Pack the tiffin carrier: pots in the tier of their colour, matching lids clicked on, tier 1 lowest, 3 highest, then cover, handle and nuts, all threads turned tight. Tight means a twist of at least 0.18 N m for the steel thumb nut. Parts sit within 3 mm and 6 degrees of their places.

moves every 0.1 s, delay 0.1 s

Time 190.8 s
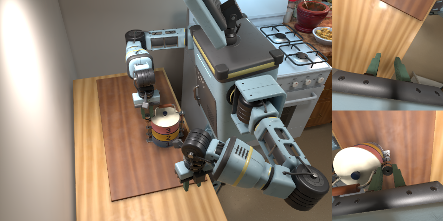C543 R479728481500600500400500508025e465678557 L523710381500600500592500539034e595670356

R500501501500557499500
R500501501500556499500
R500501501500556499500
R501501501500557499500
R501501501500557499500e500502500
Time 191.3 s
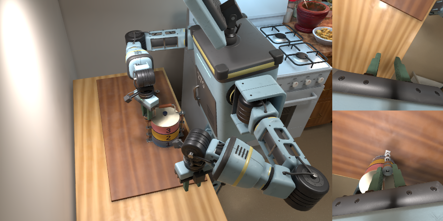C543 R479728481499600500450500586025e465679557 L523710381500600500592500539034e595670356

R501501501500556499500
R501501500500556499500
R501501500500557499500
R501501500500557499500
R501501500499556499500e500502501
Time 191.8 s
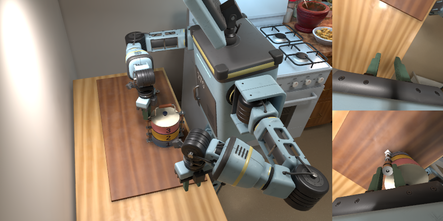C543 R479728481500600501551500586025e465681557 L523710381500600500592500539034e595670356

R501501500499546500500
R500501499500524500500
hold
hold
hold
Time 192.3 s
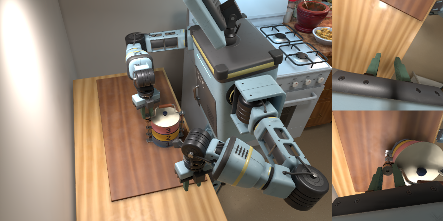C543 R479728482500600500588500548025e465681557 L523710381500600500592500539034e595670356

R500501499500499500510
R500501499500499500507
hold
R500500500
R500499500500490500500
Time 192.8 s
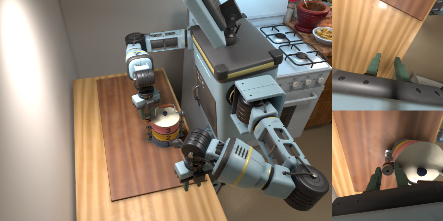C543 R479728481500600501587500548032e465681556 L523710381500600500592500539034e595670356

R500497500500468500500
R500497500500451500500
R500498500500446500500
R500499500500445500500e500495501
R500500500500444500500
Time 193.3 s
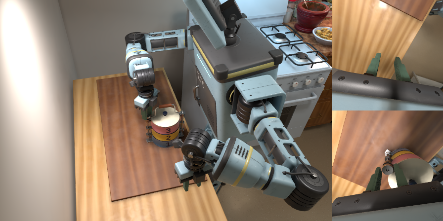C543 R479727481500600501533500594032e465679557 L523710381500600500592500539034e595670356

R500500500500445500500
R500501500500445499500
R500500500500445500500e500496501
R500500500500445500500
R500500500500445500500
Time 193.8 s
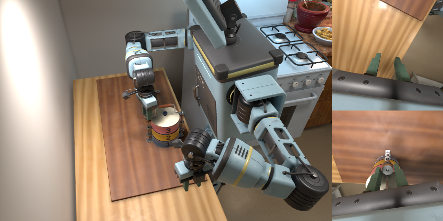C543 R479727481500600500427500569032e465678557 L523710381500600500592500539034e595670356

R500501500500445500500
R500500500500445500500
R500500500500445500500e499496501
R500500500499445500500
R500500500500445500500
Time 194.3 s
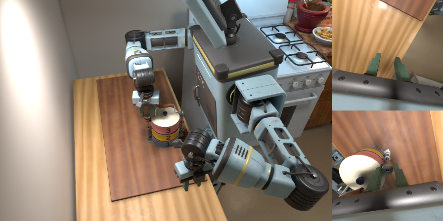C543 R479727481500600500402500482032e465677557 L523710381500600500592500539034e595670356

R500500500500445501500
R500500500500445500500
R500500500500445500500e500496501
R500500500500445500500
R500500501500445500500
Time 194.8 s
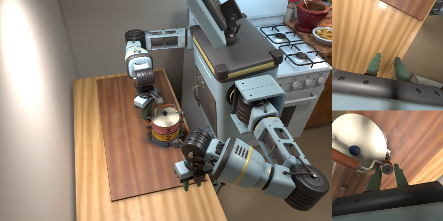C543 R479727481500600500466500406032e465676557 L523710381500600500592500539034e595670356

R500500500500445500500
R500500500499444500500
R500500500499444500500e500496501
R500501500500445500500
R500501500500445500500
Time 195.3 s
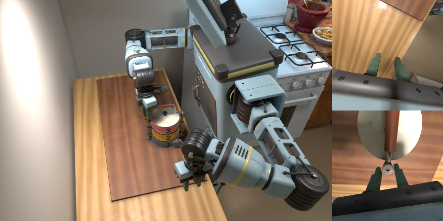C543 R479727481500600500564500424032e465675557 L523710381500600500592500539034e595670356

R500502500500445500500
R500501500499445500500
R500501500499456500486
R500501500500477500500
hold
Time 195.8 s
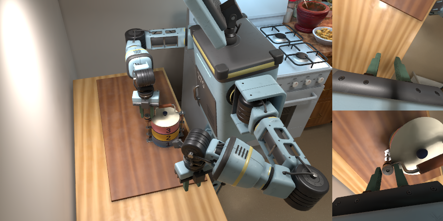C543 R479728481500600500600500504027e465676557 L523710381500600500592500539034e595670356

hold
R500500500500511500500e499496500
R500500500500533500500
R500500500500550500500
R500500500500556500500
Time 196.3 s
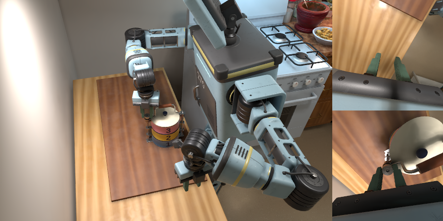C543 R479728481500600500597500474026e464676557 L523710381500600500592500539034e595670356

R500500500500557500500
R499500500500557500500e500500500
R499500500501557500500
R499500500501557500500
R499500500500556500500
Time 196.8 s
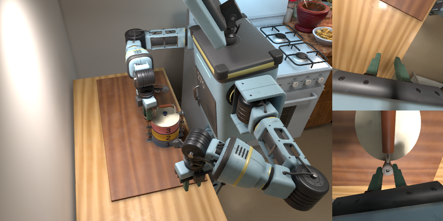C543 R479728481500600500523500403026e465677557 L523710381500600500592500539034e595670356

R499500500500556500500e501500500
R499500500500557500500
R499500500500557500500
R499500500500557500500
R499500501500557500500e500500500
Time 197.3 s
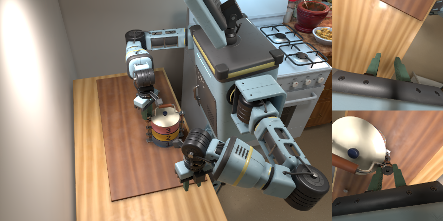C543 R479728481500600500426500433026e465678557 L523710381500600500592500539034e595670356

R500500501500556500500
R500501501500556499500
R500501501500557499500
R500500501501557499500e500500499
R500500500501556499500
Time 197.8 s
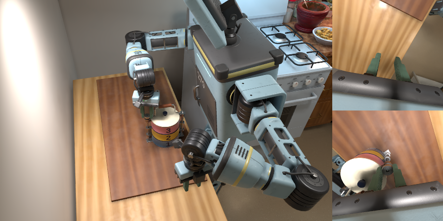C543 R479728481500600500409500542026e465679557 L523710381500600500592500539034e595670356

R500500500500556500500
R500500500500557500500
R500500500500557500500
R500500500500556500500e500501500
R500500500500556500500
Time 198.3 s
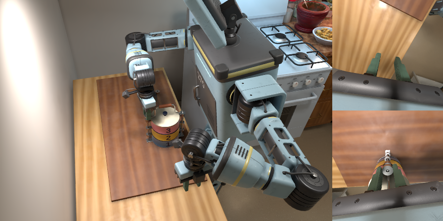C543 R479728481500600500493500600026e465680557 L523710381500600500592500539034e595670356

R500500500500557500500
R500500500500556500500
R500500500500556499500e500502500
R500500500500552499500
R500500500500531500500
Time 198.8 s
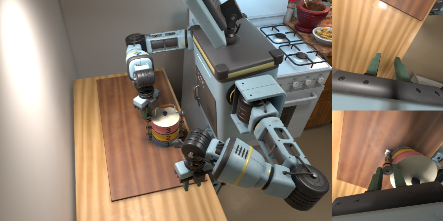C543 R479728481500600500577500564026e465682557 L523710381500600500592500539034e595670356

hold
R500500500500501500500
hold
R500500500500500500510
R500500500500500500505
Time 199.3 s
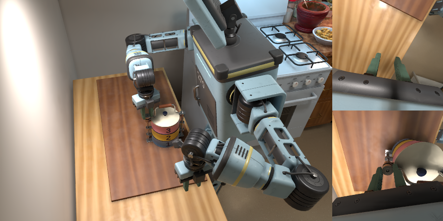C543 R479728481500600500587500549033e465682557 L523710381500600500592500539034e595670356

hold
hold
R500500500500494500500
R500498500500473500500
R500497500500452500500
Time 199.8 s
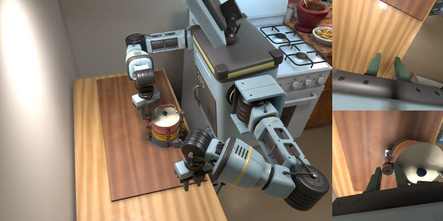C543 R479728481500600500582500557031e465682557 L523710381500600500592500539034e595670356

R500498500500444500500
R500499500500443500500e499494500
R500500500500443500500
R499500500500444500500
R500500500499444500500
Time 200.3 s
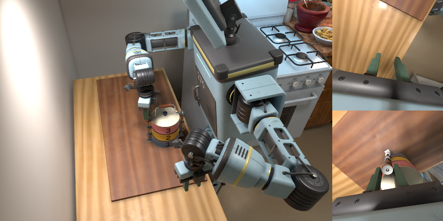C543 R479727481500600501492499600031e465680557 L523710381500600500592500539034e595670356

R500500500499444500500e500495501
R500500500500443500500
R500499500500443501500
R500500500500444500500
R500500500500444500500
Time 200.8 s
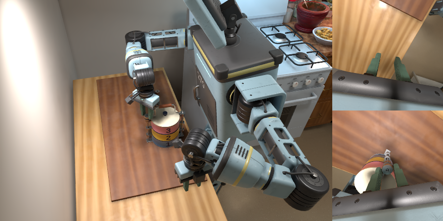C543 R479727481500600500405500532031e465678557 L523710381500600500592500539034e595670356

R500500500500444500500
R500500500500443501500e500495500
R500500500500443501500
R500500500500444500500
R500501500500444500500
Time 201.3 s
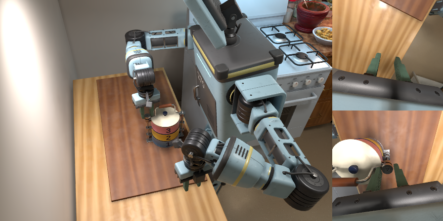C543 R479727481500600500426500432031e465677557 L523710381500600500592500539034e595670356

R500500500500443500500
R500500500500443500500e499496500
R500500500500444500500
R500500500500444500500
R500499500500444500500
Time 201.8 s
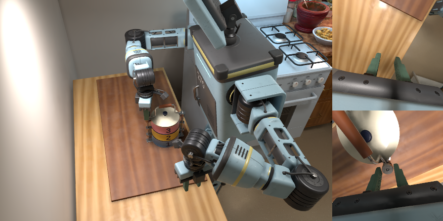C543 R479727481500600501513501401031e465676557 L523710381500600500592500539034e595670356

R500500500500444500500e500497501
R500501500499444500500
R500501500499444500500
R500502500500443500500
R500502500500446500487
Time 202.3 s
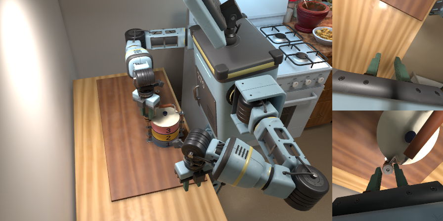C543 R479728481500600500593500463031e465676557 L523710381500600500592500539034e595670356

R500501500500465500500e500497500
R500500500500487500500
hold
R500500500500503500500
R499500500500522500500
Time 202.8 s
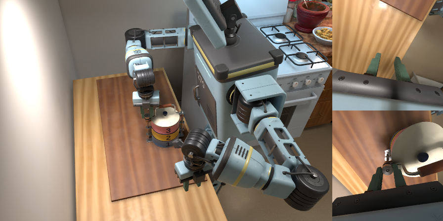C543 R479728481500600500600500503026e465675557 L523710381500600500592500539034e595670356

R499500500500543500500
R499500500500554500500
R499500500500557500500
R499500500500557500500e500499500
R499500500500556500500
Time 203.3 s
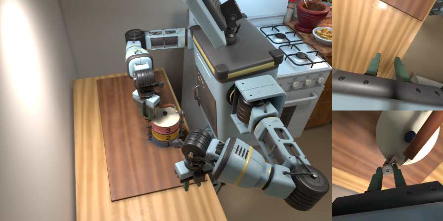C543 R479728481500600500561500420026e465677557 L523710381500600500592500539034e595670356

R499500500500556500500
R499500500500557500500
R499500500500557499500e500501500
R499500500500556499500
R499500500501556500500
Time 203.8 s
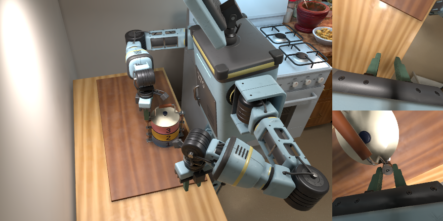C543 R479728481500600500470500405026e465678557 L523710381500600500592500539034e595670356

R499500500501557500500
R499500500500557500500
R499500500500557500500e500500500
R499500500500556500500
R499500500500556500500
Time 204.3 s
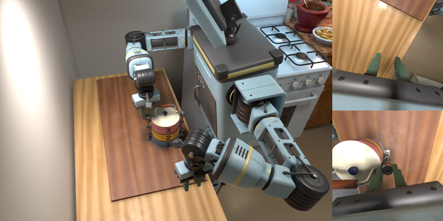C543 R479728481500600500400500491026e465679557 L523710381500600500592500539034e595670356

R500500500500557499500
R500500500500557499500e500501500
R500500500500557499500
R500500500500556500500
R499500500500556500500
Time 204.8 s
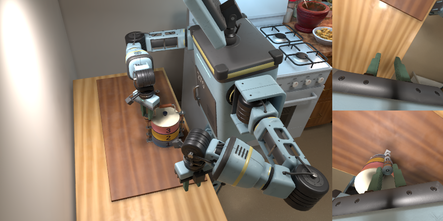C543 R479728481500600500436500577026e465680557 L523710381500600500592500539034e595670356

R500500500500556500500
R500500500500557500500e501502500
R500500500500557500500
R500500500500557500500
R500500500500556499500
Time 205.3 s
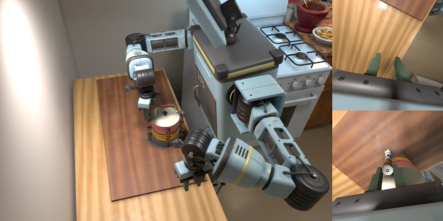C543 R479728481500600500546500589026e465683556 L523710381500600500592500539034e595670356

R500500500500556499500e500503500
R500500500500542500500
R499500500500519500500
hold
hold
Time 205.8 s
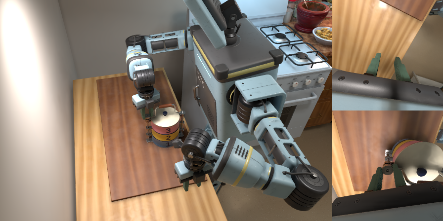C543 R479728481500600500588500548026e465684557 L523710381500600500592500539034e595670356

R500500500500500500510
R500500500500500500506
R500500500500500500511
R497499506500499500500
R494496516500497500500
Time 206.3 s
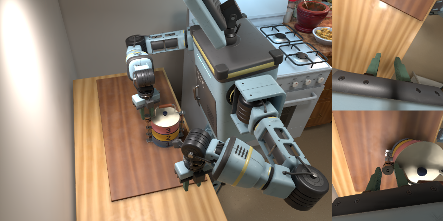C543 R478728482500600500588500548045e465683558 L523710381500600500592500539034e595670356

R490494530500488500500
R484491541500475500500
R483490544500466500500
R485490539500461500500
R487492533501458500500
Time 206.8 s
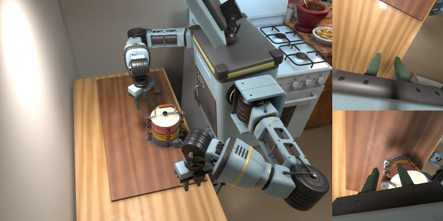C543 R471724500500600500562500579045e467681578 L523710381500600500592500539034e595670356

R487492531501457500500e508491531
R487492531500458500500
R488493532500458500500
R488493532500457501500
R488493531500457501500
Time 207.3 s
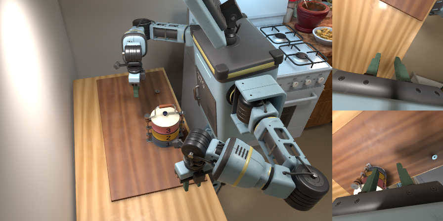C543 R464720518500600500486500599045e472678595 L523710381500600500592500539034e595670356

R487493531500457500500
R487493531501458500500
R487492531501458500500
R488492531500457500500e515493522
R487493532500457501500
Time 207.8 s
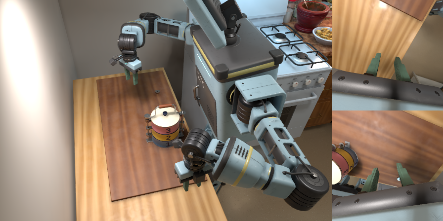C543 R457715535500600500419500559045e480676608 L523710381500600500592500539034e595670356

R486492534500458501500
R485491538501461500500
R482490544501466500500
R483490541500476501500
R488493531500488501500
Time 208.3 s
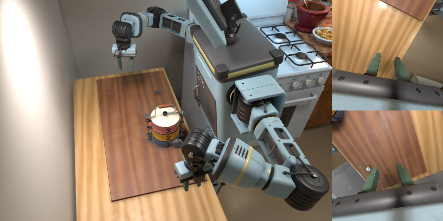C543 R448711556500600500400500493045e490674620 L523710381500600500592500539034e595670356

R493496518
hold
hold
R500500500
hold
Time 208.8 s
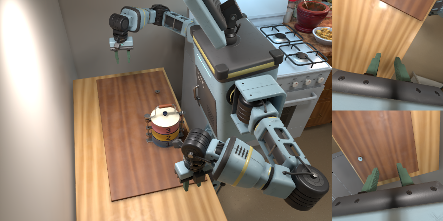C543 R446709562500600500401500486045e491674622 L523710381500600500592500539034e595670356

B496503496
B485509486
B471517473
B461525464
B456528459
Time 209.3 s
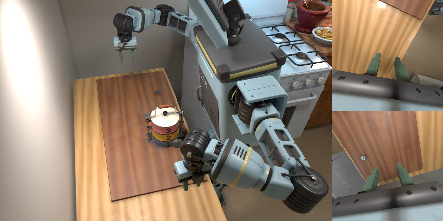C543 R458710567500600500400500492045e512674622 L525710381500600500594500534034e596670350

B457527460
B464523466
B476516476
B490507489
hold
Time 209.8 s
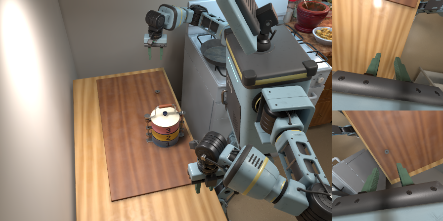C543 R490708570499600500400499504045e545673621 L533710378499600500597500522034e598670341

R496502502
hold
hold
hold
hold
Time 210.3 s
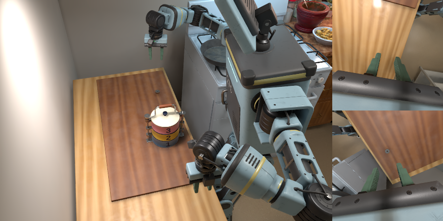C543 R488709571500600500400500504045e544673621 L532710378500600500597500523034e598670341

hold
R500511501500499500500
R501524501500496500500
R501539502500487500500
R500550502500478500500
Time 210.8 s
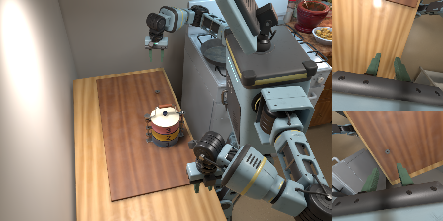C543 R488716571500600500400500499045e545677622 L532710378500600500597500523034e598670341

R500556502500472500500
R500558503500470500500
R500557503499472500500
R501552502499477501500e502512499
R501540502500486501500
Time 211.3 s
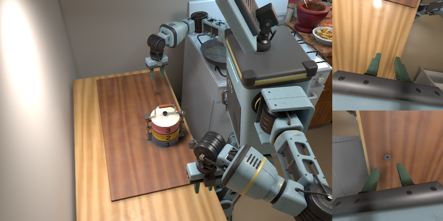C543 R488750573500600500415500447045e547685622 L532710378500600500597500523034e598670341

R500527501
R500514500500499500500
hold
hold
hold
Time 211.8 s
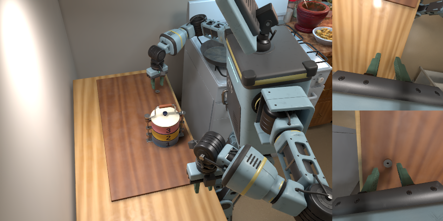C543 R488757573500600500418500443045e547688621 L532710378500600500597500523034e598670341

R499508500
R499517501
R500521501
R500520500
R500516499
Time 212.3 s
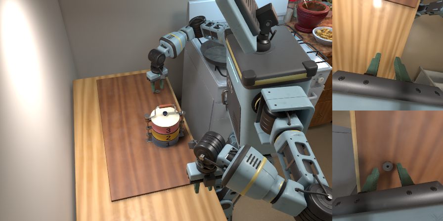C543 R488766573501600500418501443045e546691620 L532710378500600500597500523034e598670341

R500511500
R500505500
R500502500
hold
R500500500500500500472
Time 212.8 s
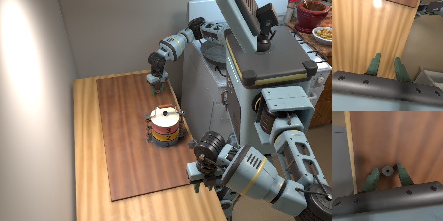C543 R488768573500600500418500443045e546692619 L532710378500600500597500523034e598670341

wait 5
R500500500500500500490
hold
hold
hold
hold
R502489495500499500500
R505477488500497500500
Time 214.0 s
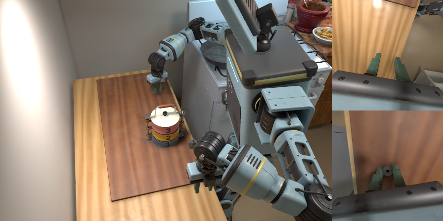C543 R489767573500600500418500443024e546691620 L532710378500600500597500523034e598670341

R509467474500488500500
R513463462500477500500
R514464460500466500500e485490493
R514467463500459500500
R513470465500456500500
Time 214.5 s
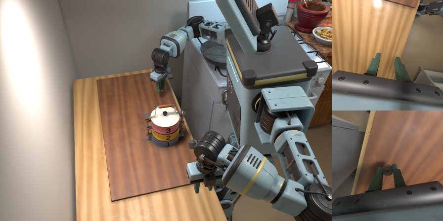C543 R495748554500600500455500411024e540687617 L532710378500600500597500523034e598670341

R513473466500456500500
R513475465500456500500
R513477464500455500500
R513479463500455500500e475492479
R513480463500456500500e475491476
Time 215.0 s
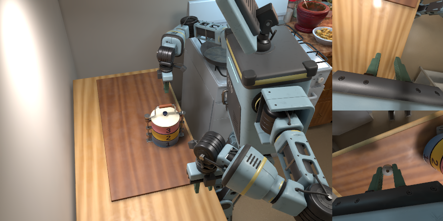C543 R503734535500600500538500407024e529684607 L532710378500600500597500523034e598670341

R513482462500456500500e475493473
R514483461500455500500e475493470
R515485460500455500500
R515484457500456500500
R517484452500462500500
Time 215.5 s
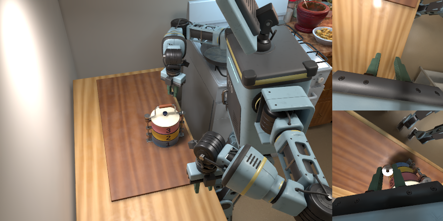C543 R510726515500600500592500460024e515680589 L532710378500600500597500523034e598670341

R517485450500471500500
R514489458500483500500
R510493471499493500500
R506496486
hold
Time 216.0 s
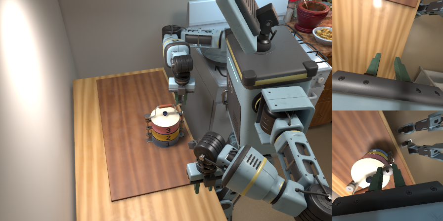C543 R518720493500600500600500497024e507677569 L532710378500600500597500523034e598670341

R500500500
hold
hold
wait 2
R499500500
hold
